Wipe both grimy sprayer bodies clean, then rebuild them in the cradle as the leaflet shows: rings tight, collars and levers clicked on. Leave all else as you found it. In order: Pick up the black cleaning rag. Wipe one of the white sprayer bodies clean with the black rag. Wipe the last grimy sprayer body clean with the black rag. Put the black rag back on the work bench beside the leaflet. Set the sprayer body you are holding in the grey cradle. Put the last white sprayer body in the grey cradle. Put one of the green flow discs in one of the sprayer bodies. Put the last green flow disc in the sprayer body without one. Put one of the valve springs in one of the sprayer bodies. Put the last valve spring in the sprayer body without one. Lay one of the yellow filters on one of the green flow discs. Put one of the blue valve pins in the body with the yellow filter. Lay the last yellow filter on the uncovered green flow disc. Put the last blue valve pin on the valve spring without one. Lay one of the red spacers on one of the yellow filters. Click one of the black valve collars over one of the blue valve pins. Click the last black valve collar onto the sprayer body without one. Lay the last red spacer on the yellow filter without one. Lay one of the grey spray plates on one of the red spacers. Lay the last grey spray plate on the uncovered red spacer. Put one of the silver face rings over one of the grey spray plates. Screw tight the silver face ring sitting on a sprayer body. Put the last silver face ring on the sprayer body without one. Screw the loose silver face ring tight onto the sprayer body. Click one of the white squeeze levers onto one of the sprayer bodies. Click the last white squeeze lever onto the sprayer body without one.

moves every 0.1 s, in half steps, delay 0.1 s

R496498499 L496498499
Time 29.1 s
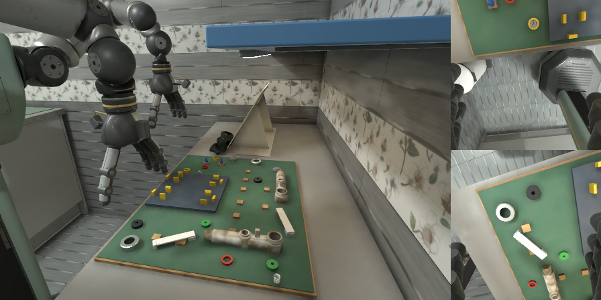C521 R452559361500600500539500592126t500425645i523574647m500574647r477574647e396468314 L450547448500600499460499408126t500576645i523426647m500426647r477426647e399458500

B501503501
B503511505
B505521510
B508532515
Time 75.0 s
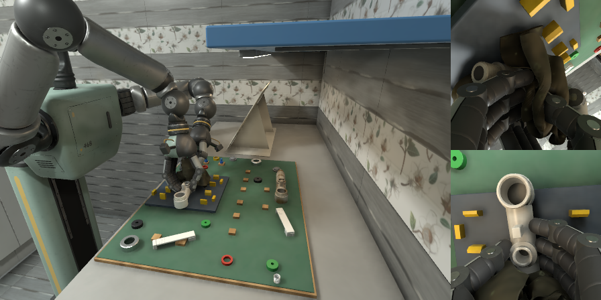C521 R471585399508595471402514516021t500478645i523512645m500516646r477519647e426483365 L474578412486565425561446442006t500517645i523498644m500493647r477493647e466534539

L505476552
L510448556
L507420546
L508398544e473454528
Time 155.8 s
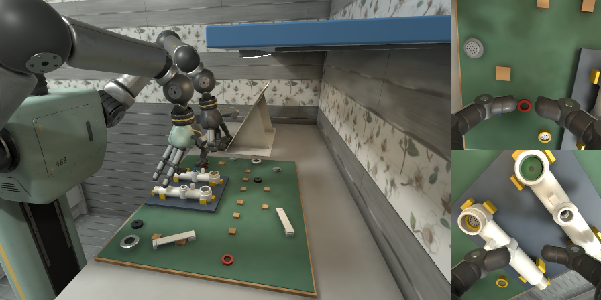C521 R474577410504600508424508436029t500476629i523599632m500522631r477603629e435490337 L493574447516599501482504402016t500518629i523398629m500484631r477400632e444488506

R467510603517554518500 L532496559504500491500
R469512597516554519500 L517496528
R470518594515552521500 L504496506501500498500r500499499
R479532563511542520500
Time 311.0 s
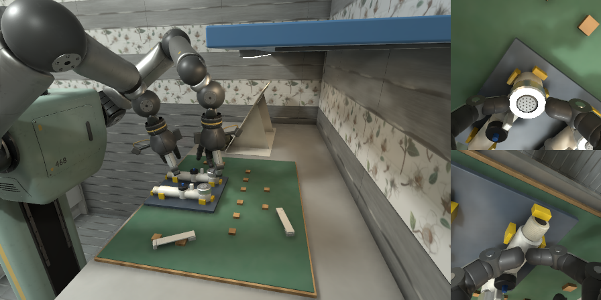C521 R460586421526596509467500595000t500489628i523598633m500507628r477596635e437491345 L490581415499600503525503403032t500527629i523404635m500477630r477404634e457489477

L497500501500618500500i500503502r500505503
L497500501500618500500i500504502r500503502
L497500501501616498500i500503502r500503502
L498500499501606498500i500503502m500504498r500503502e482480491
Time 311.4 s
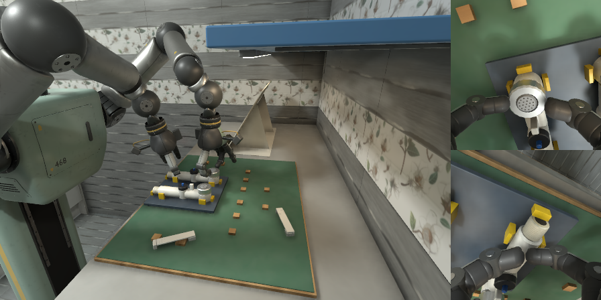C521 R460586421526596509467500595000t500489628i523598633m500507628r477596635e436491345 L490581415502600502433503426032t500527628i523410639m500477630r477409638e452483476

L499500502502568501500t500496499i500503502m500505498r500504502
L499500502t500494499i500504503m500507497r500504502
L499500502500504500500i500505503m500508497r500505503
Lr500506503
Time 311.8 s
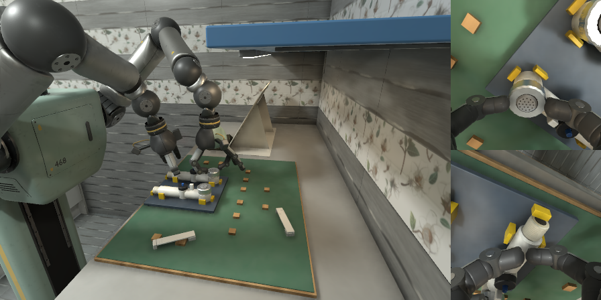C521 R460586421526596509467500595000t500489628i523598633m500507628r477596635e437491345 L490581414503600502409503459032t500527628i523413640m500477630r477413641e450481474

Lr500506503
L498498499500500500500i500503501r500505502
Li500503501m500509496
Li500503501r500502501
Li500504502r500502501
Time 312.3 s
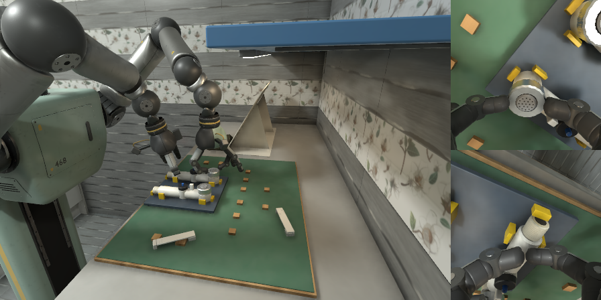C521 R460586421526596509467500595000t500489628i523598633m500507628r477596635e437491345 L490581414503600501409503459032t500526629i523420644m500477631r477421645e450481474

Lt500495498i500503501m500508496r500501501
L499500502500494500500t500498500i500501500m500503499
L499500502501486498500t500501500i500498499m500499500r500499499
L498500504499458497500
L499502502498424499500t500501500
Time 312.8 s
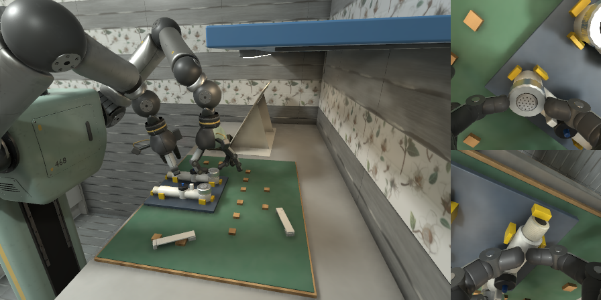C521 R460586421526596509467500595000t500489628i523598633m500507628r477596635e437491345 L489581415503600502416503446033t500527629i523420644m500477631r477422644e451481475

L499500502497408501500t500501500m500498500
L498500499499404502500t500501500
L497500501499404502500t500501500
L497500501500404500500e514516502
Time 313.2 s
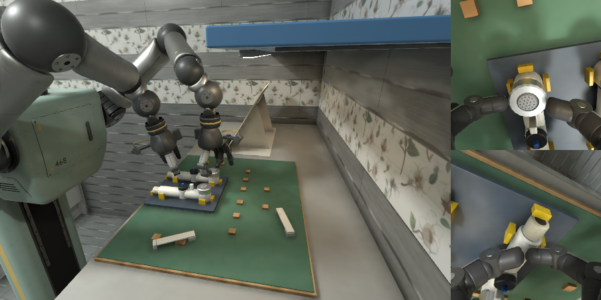C521 R461586421526596509467500595000t500489628i523598633m500507628r477596635e437491345 L490581415500600502473502404036t500528629i523419644m500475631r477421644e455486477

L496500498500402500500
L496500498502404501500
L498500499502404501500
L498498499503406499500t500499500i500495497m500499500r500494498
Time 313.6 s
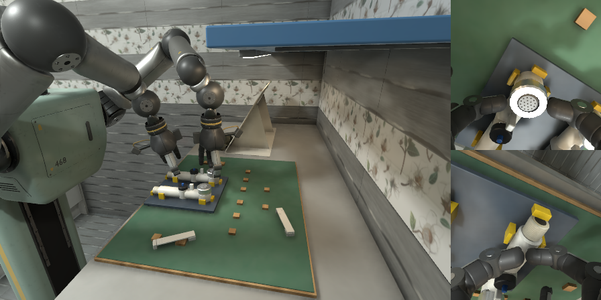C521 R461586421526596509467500595000t500489628i523598633m500507628r477596635e437490345 L489581415498600502545503411037t500529629i523419644m500475631r477421644e458490478

L497498501502438501500e507510499
L496498500500474500500r500496498
Li500498499
L498500499
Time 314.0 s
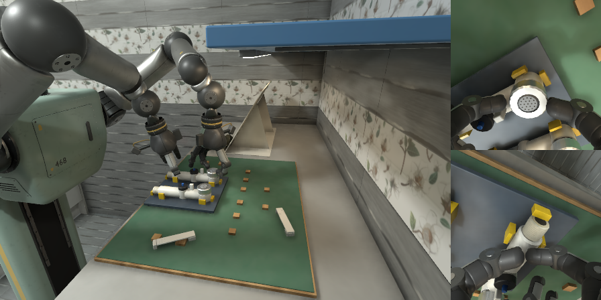C521 R460586421526596509467500595000t500489628i523598633m500507628r477596635e437491345 L489581415498600502568503427037t500529629i523415641m500474631r477416642e459491479

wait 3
L498500499
hold
Lt500499500
hold
hold
L498500499500504500500i500483488m500503500r500482488
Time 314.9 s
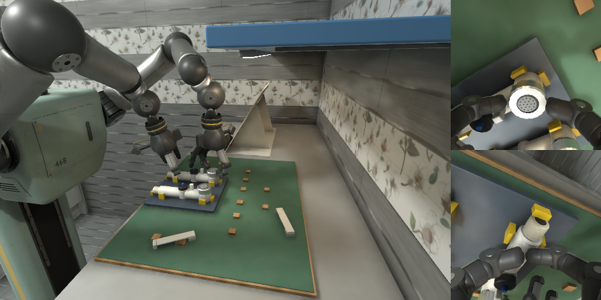C521 R460586421526596509467500595000t500489628i523598633m500507628r477596635e437491345 L489582415498600502568503427037t500528629i523414641m500474631r477416642e459491478

L498500499500510500500m500501500
L498498499500518500500t500497499i500489492m500504498r500488492
L498498499500532500500i500502502m500504498r500501500
L497498501500562500500t500496499i500506505m500505498r500503503
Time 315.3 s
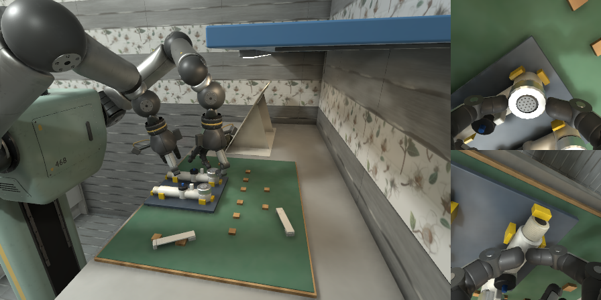C521 R460586421526596509467500595000t500489628i523598633m500507628r477596635e437491345 L489582415498600503556503417033t500527629i523400631m500477629r477401632e458491478

L497498501500592500500i500506505r500504503
L498500499501610498500t500496499r500506505e483476484
L498500499501614498500i500504503m500504499
L498500499502616501500t500494498i500504503m500506498r500505504
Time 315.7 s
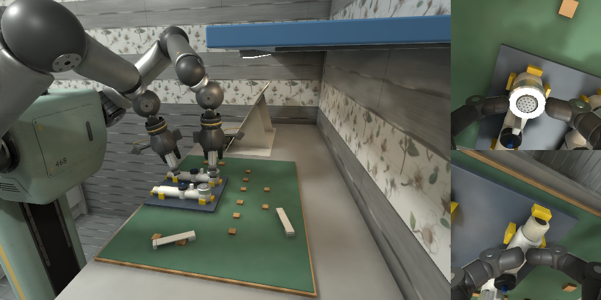C521 R460586421526596509467500595000t500489628i523598633m500507628r477596635e436491345 L490582415501600503493503400032t500527629i523406636m500477629r477405636e456487477

L498500499502614501500i500505503m500507498r500502501
L498500499500616500500t500494498i500505503r500502501
L500500500500608500500i500505503e481480494
L499498502500566500500t500494498i500506503r500499500
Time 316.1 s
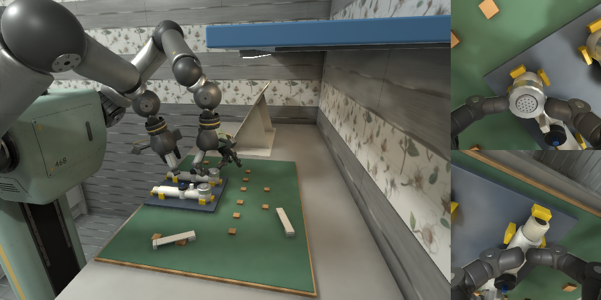C521 R460586421526596509467500595000t500489628i523598633m500507628r477596635e436491345 L490582414503600502414503449032t500527629i523412640m500477630r477413641e451482475

Li500506503
L500500500
L500500500500500500500i500505503m500508497r500500499
Li500505502r500502501
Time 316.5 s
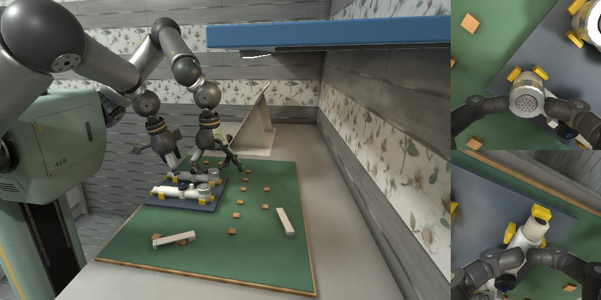C521 R460585421526596509467500595000t500489628i523598633m500507628r477596635e436491345 L490582414503600501409503459032t500527629i523418643m500477630r477411640e450481474

R498502499 Lr500504502
L499500502500498500500t500495498i500501500m500506498r500504502
L499500502500494500500t500498499i500498499m500502499r500501500
L499500502500482500500t500501500i500497499m500499500r500497499
L497500501498450499500
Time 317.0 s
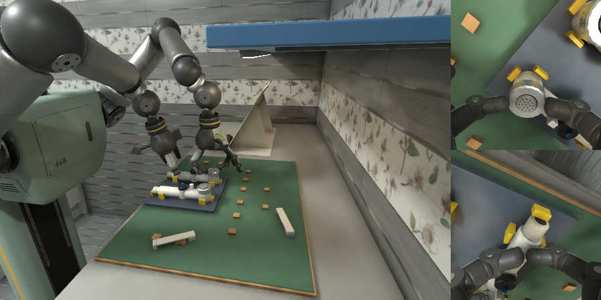C521 R460585421526596509467500595000t500489628i523598633m500507628r477596635e436491345 L490582415503600502410503456032t500527629i523421644m500477630r477415642e450481475

L498500499498420499500t500501500m500498500
L498500499497408501500t500501500
L498500499499404502500t500501500r500501500
L497500501499404502500
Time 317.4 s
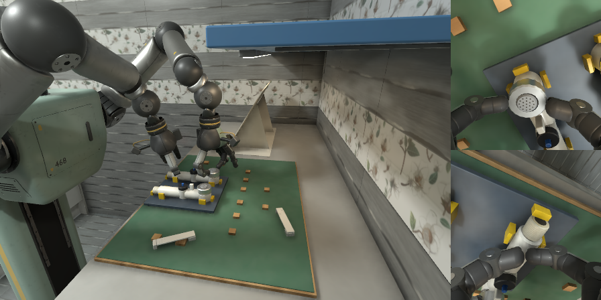C521 R460586421526596509467500595000t500489628i523598633m500507628r477596635e436491345 L490582415502600501444502417035t500528629i523419644m500476630r477411640e453484477

L496498500500404500500t500501500e514516503
L496498500500404500500
L496498498502404501500
L498500499502404501500t500499500i500493496m500499500r500495497
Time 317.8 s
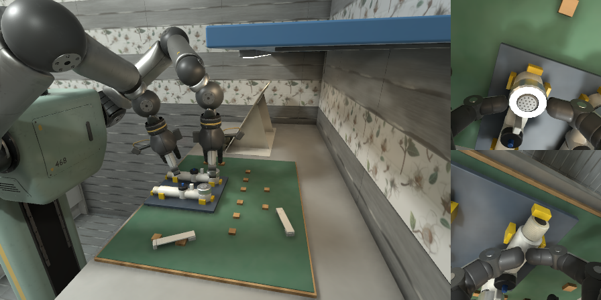C521 R460586421526596509467500595000t500489628i523598633m500507628r477596635e436491345 L489582415499600502522502402036t500529629i523419644m500475630r477412640e457489478

L498500499503410499500i500490494r500493495e512514498
L498500499502444501500
hold
L498498499500498500500
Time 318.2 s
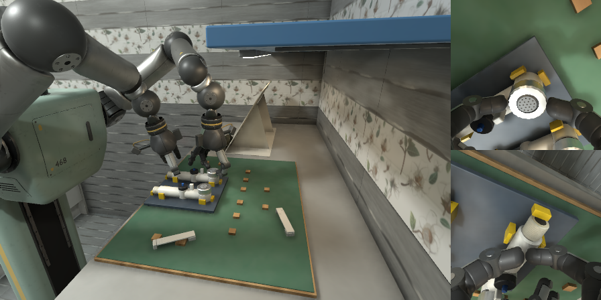C521 R460585421526596509467500595000t500489628i523598633m500507628r477596635e437490345 L489582415497600503567504426036t500528629i523411639m500474630r477407637e459491478

hold
Li500488491m500501500r500492494
L497500501500506500500
L497500501500512500500t500497499i500492494m500503499r500495496
L498498499501518498500t500496499i500502502m500505499r500502501
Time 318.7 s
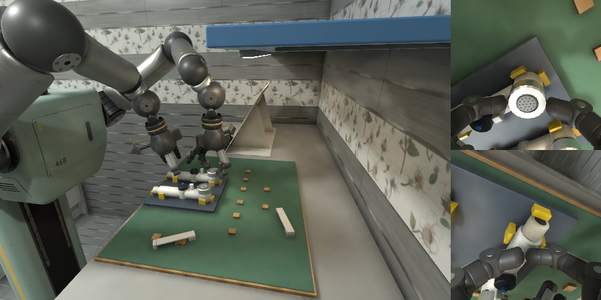C521 R460586421526596509467500595000t500489628i523598633m500507628r477596635e437491345 L489582415497600503567504425036t500528629i523401632m500475630r477399631e459491478

L498498499501530498500i500506505r500504503
L498498499500560500500t500496499r500506505
L497500501500592500500t500496499m500503499r500506505
L498500499500608500500i500503502r500506505e483478489
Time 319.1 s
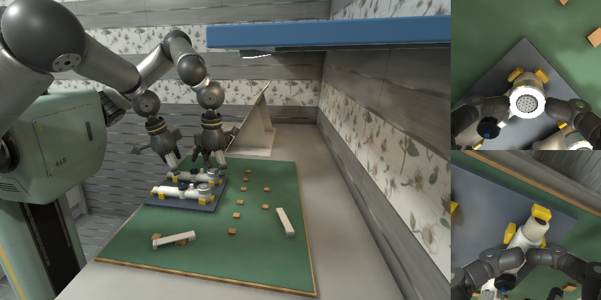C521 R460586421526596509467500595000t500489628i523598633m500507628r477596635e436491345 L489582415499600503535503406032t500527629i523404635m500477630r477403634e457489477

L498500499502614501500t500495499i500504503m500504499
L497500501502616501500i500505504m500506498r500504502
L499500502500618500500t500494498i500506504m500507498
L500500500500616500500m500508497r500504502
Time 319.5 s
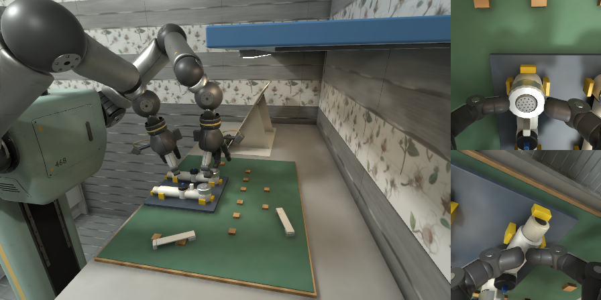C521 R460586421526596509467500595000t500489628i523598633m500507628r477596635e436491345 L490582415501600503461504408031t500526629i523407637m500477630r477408638e454485475

L500500500500608500500i500502501r500507504
L500500500500568500500i500504502r500507504e488486493
Li500505503r500507504
Li500505503r500506503
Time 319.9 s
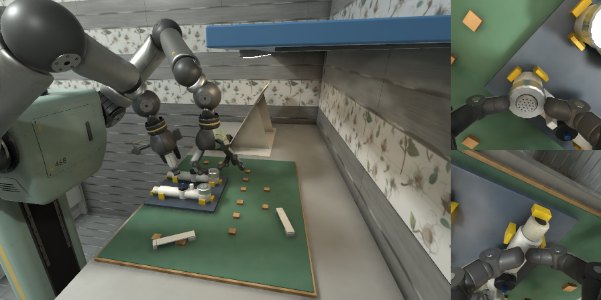C521 R460585421526596509467500595000t500489628i523598633m500507628r477596635e437491345 L490582414503600501409503458031t500526629i523413641m500477630r477416642e450481474

L499500502i500505502r500505502
Lt500495498i500502501m500506498r500503501
L499500502500494500500t500498499i500499499m500502499r500499499
L499500502500482500500t500501500i500497499m500499500r500496499
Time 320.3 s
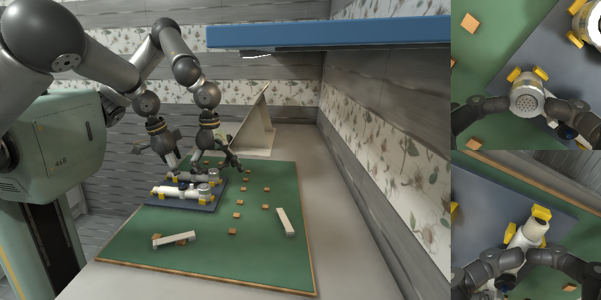C521 R460586421526596509467500595000t500489628i523598633m500507628r477596635e437491345 L490582414503600501409503458031t500527629i523418643m500477630r477421644e450481475

L499500502500450500500
L497500501498418499500t500501500m500498500
L498500499497402501500t500501500
L498500499497400501500t500501500
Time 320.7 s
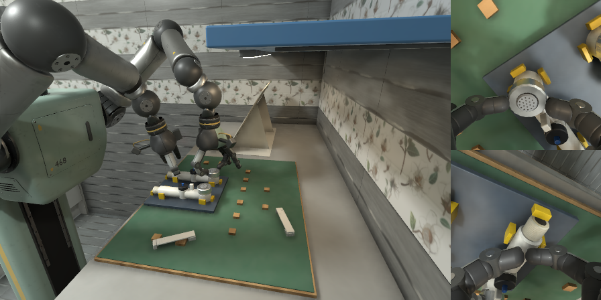C521 R460586421526596509467500595000t500489628i523598633m500507628r477596635e437491345 L489582415502600502437503422034t500528629i523415642m500476630r477417643e453484477

L497500501500400500500
L497498501500402500500e514516502
L496498498500400500500
L496498498502400501500
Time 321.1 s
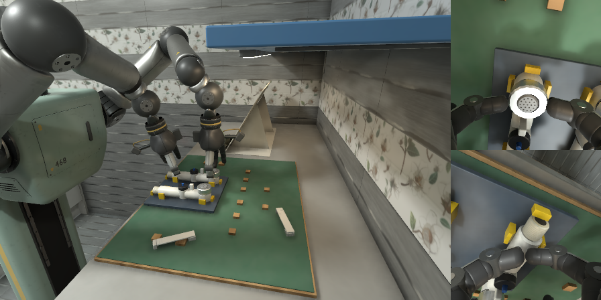C521 R461586421526596509467500595000t500489628i523598633m500507628r477596635e437491345 L489582415500600502498502400036t500529629i523415643m500475630r477417643e456487478

L496500498502402501500
L498500499502408501500
L498500499500442500500i500499499m500499500r500499499
L496500498500480500500
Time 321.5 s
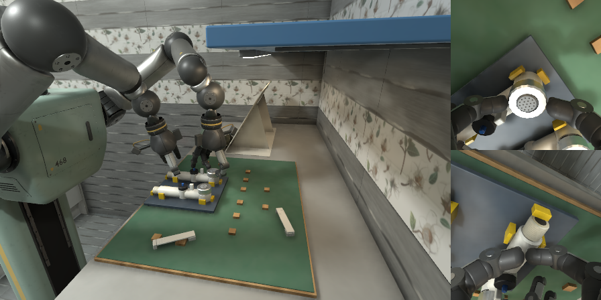C521 R460586421526596509467500595000t500489628i523598633m500507628r477596635e437490345 L489582415498600502570503429036t500529629i523415643m500475630r477417643e460492479

Le496496494
L498498499
hold
hold
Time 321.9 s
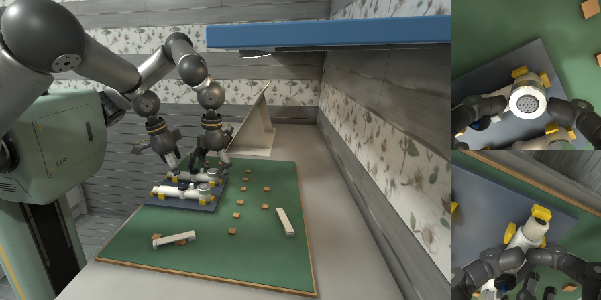C521 R460586421526596509467500595000t500489628i523598633m500507628r477596635e436491345 L489582415498600502573503432037t500529629i523415642m500475630r477417643e459492478

hold
L497498501500506500500t500495500i500483487m500503501r500481487
L497498501500512500500t500494500m500504501
L497498501500520500500t500499500m500504500
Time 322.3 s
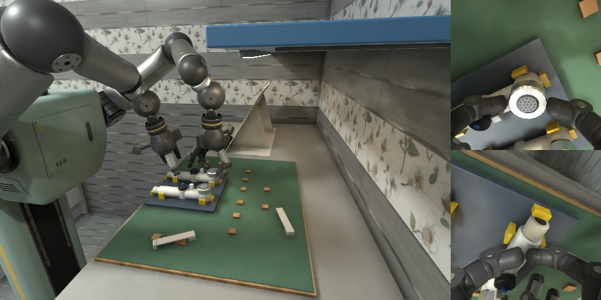C521 R460586421526596509467500595000t500489628i523598633m500507628r477596635e436491345 L489582415498600502571503429035t500528629i523407637m500476630r477407637e459492478

L497500501500526500500m500501500
L497500501500530500500t500496498i500499500m500506497r500499499
L498500499500532500500m500505498r500501501
L496500498500530500500i500503503
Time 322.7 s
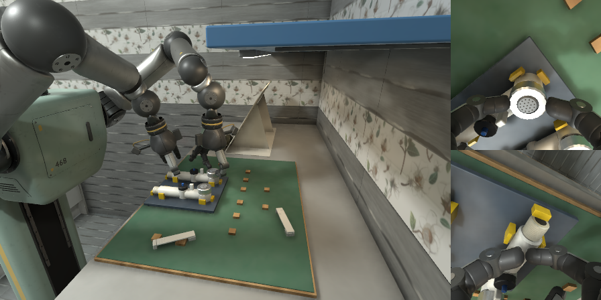C521 R460586421526596509467500595000t500489628i523598633m500507628r477596635e436491345 L489582415498600502555503417032t500528629i523397629m500478630r477399630e458491478

L496500500500530500500r500501501
L497500501501532498500
L497500501503530499500i500502501
L497500501502530501500i500502502m500505498r500501501
